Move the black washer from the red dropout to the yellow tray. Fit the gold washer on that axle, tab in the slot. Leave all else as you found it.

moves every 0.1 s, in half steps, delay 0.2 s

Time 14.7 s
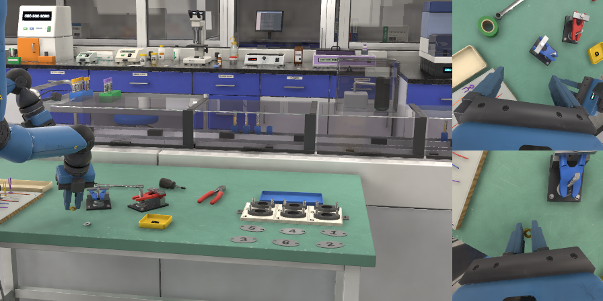C513 R389637658478590537589504544019e369566566 L370607691535592517562490422094e282565641

R529478518496468496500
R535480520496464496500
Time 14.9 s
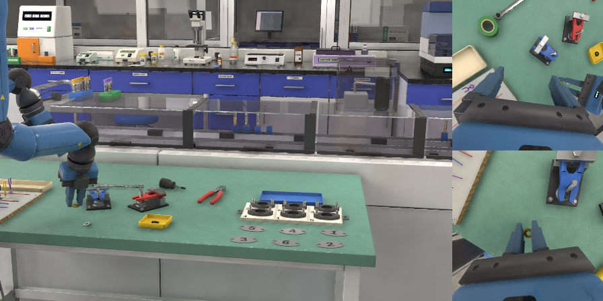C513 R391635660475591535585503552019e370566568 L370607691535592517562490422094e282565641

R541480522496464494500
R541484522496464494500
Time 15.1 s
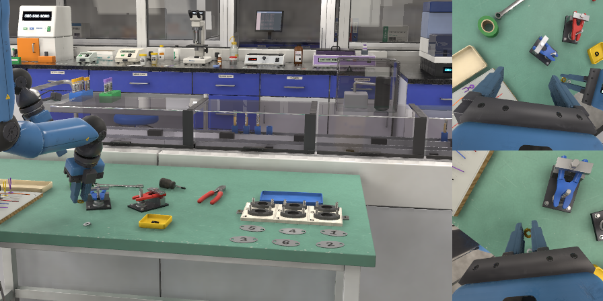C513 R394633661473591530578503562019e372566573 L370607691535592517562490422094e282565641

R543486524498464494500
R545486525498464494500
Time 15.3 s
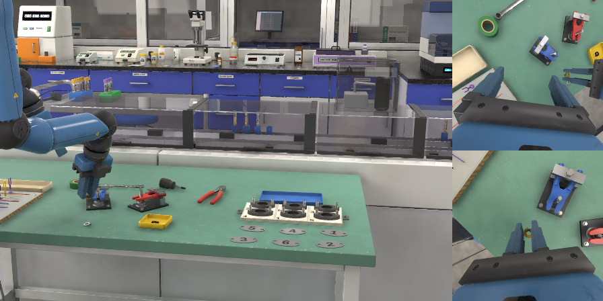C513 R399631664471592525569502573019e375566579 L370607691535592517562490422094e282565641

R545488525498464494500
R547488527500462492500
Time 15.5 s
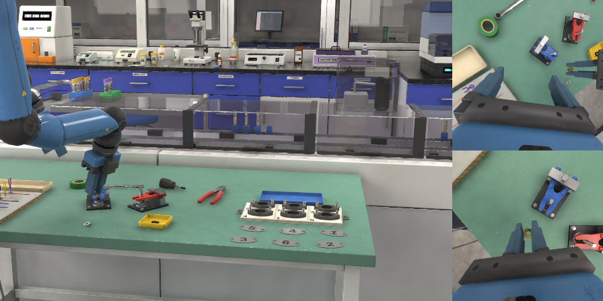C513 R403629667470593521558501581019e379565585 L370607691535592517562490422094e282565641

R547490525500464492500
R547492525500464494500
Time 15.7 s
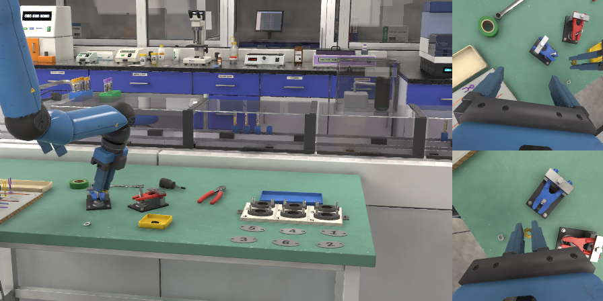C513 R407628669469594517549500587019e383564591 L370607691535592517562490422094e282565641

R547492525500464494500
R549494525500464492500
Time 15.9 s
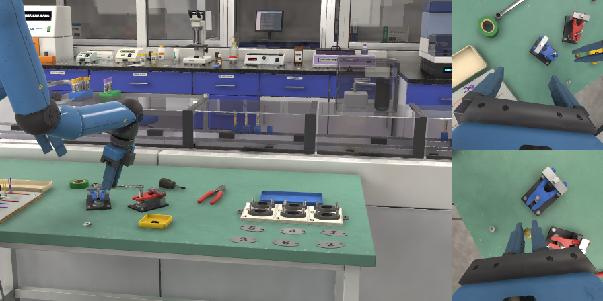C513 R414627672470595512533499594019e387562597 L370607691535592517562490422094e282565641

R549496525502464492500
R547496525502464494500
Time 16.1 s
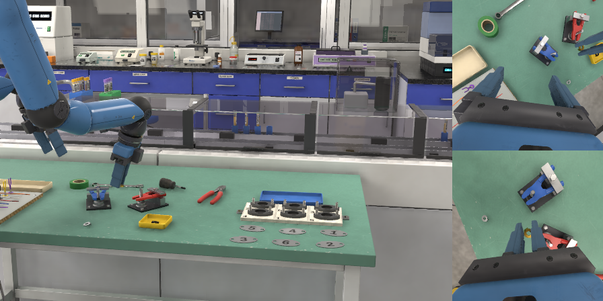C513 R419626675471595508519498598019e392559603 L370607691535592517562490422094e282565641

R545498523502464494500
R543502520502464494500
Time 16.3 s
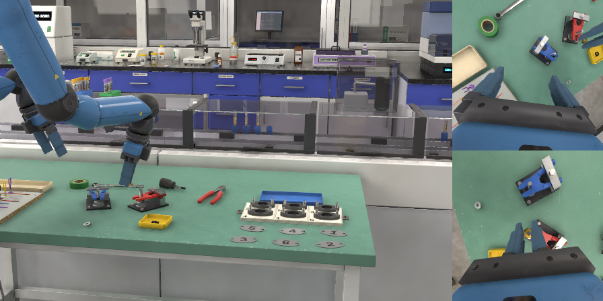C513 R423626677472596506509497600019e396556608 L370607691535592517562490422094e282565641

R539504518502466494500
R531506514504472494500
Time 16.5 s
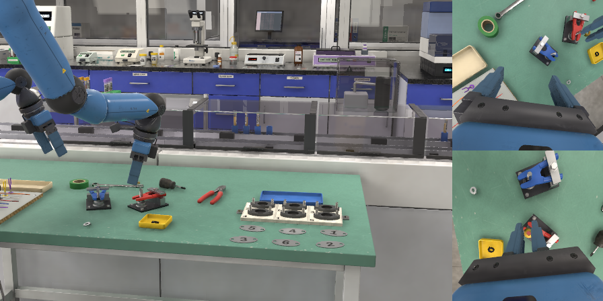C513 R428626680473596502494496600019e400552614 L370607691535592517562490422094e282565641

R522508509504480496500
R514508505502486498500
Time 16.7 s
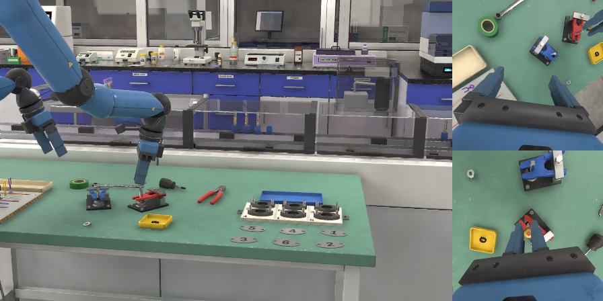C513 R433627682475597499478495598019e404548618 L370607691535592517562490422094e282565641

R506506502
R502504502500498498500
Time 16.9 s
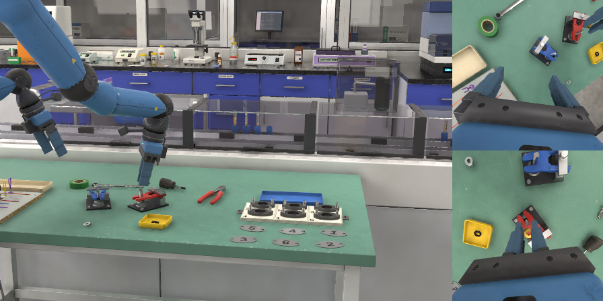C513 R435628683476597499473494596019e405546621 L370607691535592516562490422094e282565641

hold
R500500500
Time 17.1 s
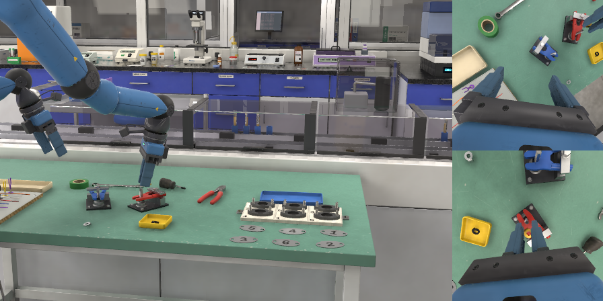C513 R436629683477597499470494595019e406544622 L370607691535592517562490422094e282565641

hold
hold
hold
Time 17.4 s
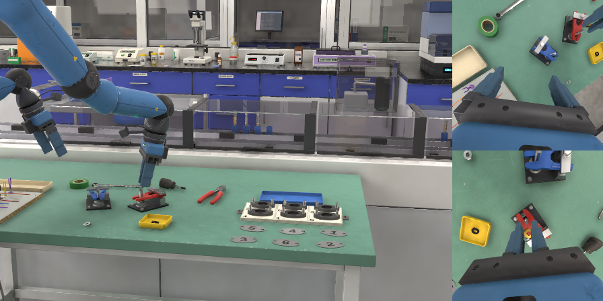C513 R436629683477597499470494595019e406544622 L370607691535592516562490422094e282565641

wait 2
R498498500
R494498498
R486500495
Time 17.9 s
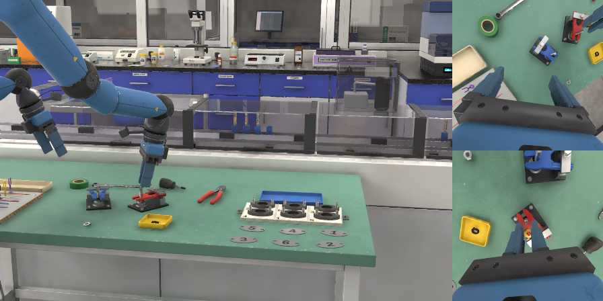C513 R436629683477597499470494595019e406544622 L370607691535592516562490422094e282565641

R478500493
R478502493
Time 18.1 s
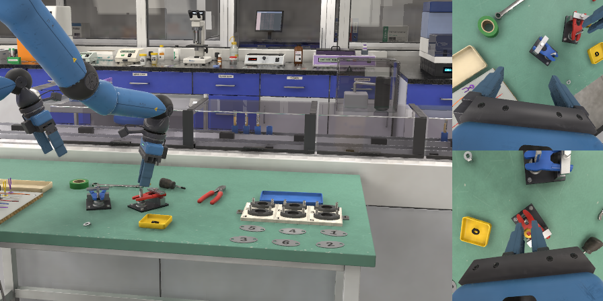C513 R435629683477597499470494595019e406545622 L370607691535592516562490422094e282565641

R482504495500502502500
R490504497
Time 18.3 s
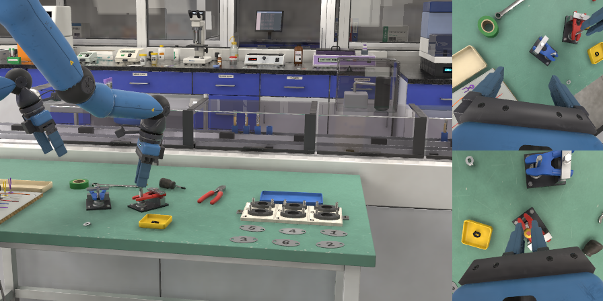C513 R433629682477597499470494595019e404547620 L370607691535592516562490422094e282565641

hold
R500504500
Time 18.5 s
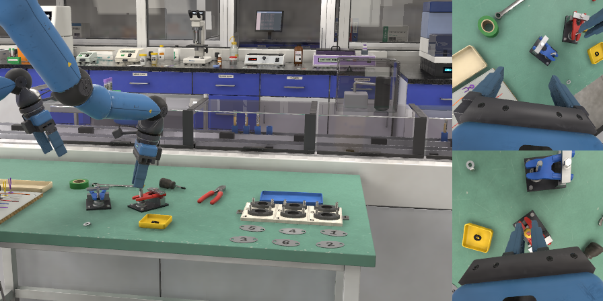C513 R431629682477597499471494595019e403548619 L370607691535592517562490422094e282565641

R500508500
R500508500
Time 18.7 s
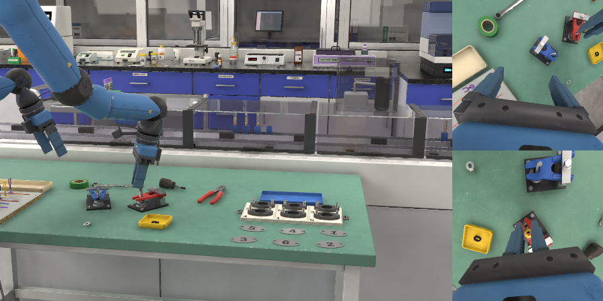C513 R431630682477597499471494595019e403548619 L370607691535592516562490422094e282565641

R500508500
R500508500
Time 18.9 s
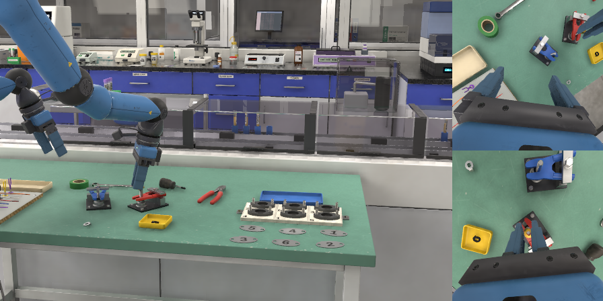C513 R431631682476597499471494595019e403548619 L370607691535592516562490422094e282565641

R498508500
hold
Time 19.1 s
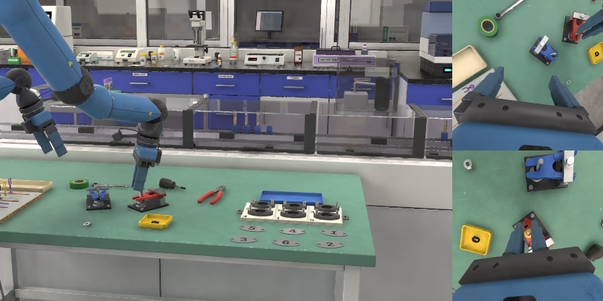C513 R431631682477597499471494595019e403548620 L370607691535592517562490422094e282565641

hold
hold
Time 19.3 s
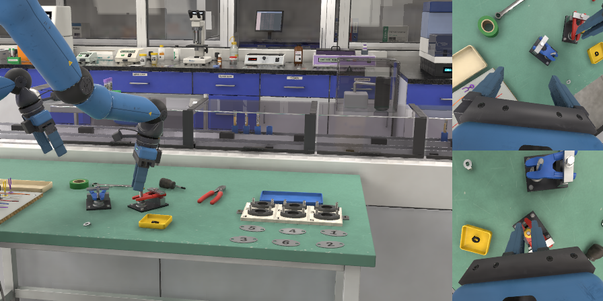C513 R431632681477597499471494595019e403547620 L370607691535592517562490422094e282565641

R500500500
hold
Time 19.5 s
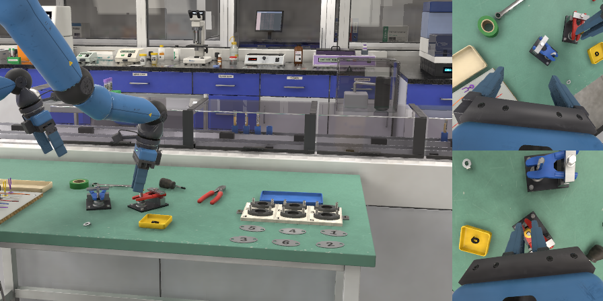C513 R431632681476597499471494595019e403547620 L370607691535592516562490422094e282565641

R500500502
R500504500
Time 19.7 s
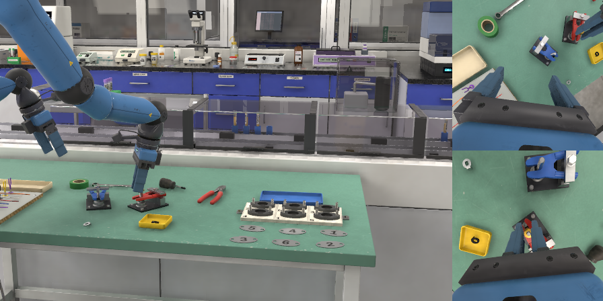C513 R431632681476597498471494595019e403547620 L371607691535592516562490422094e282565641

R500512500
R500518500
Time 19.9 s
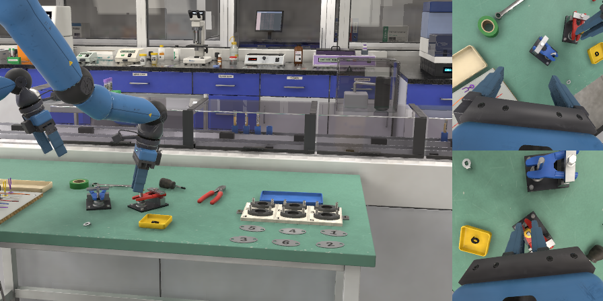C513 R431632681477597499471494595019e403547620 L370607691535592517562490422094e282565641

R500516500
R500512500
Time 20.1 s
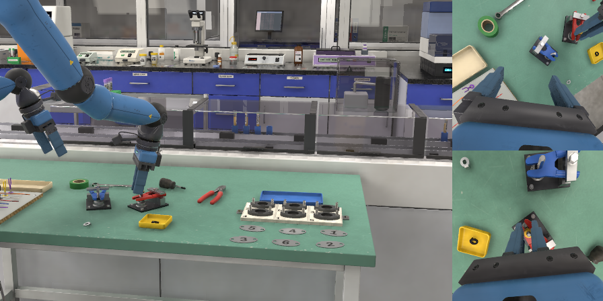C513 R431634681477597499471494595019e404547620 L370607691535592517562490422094e282565641

R500506500
R500502500
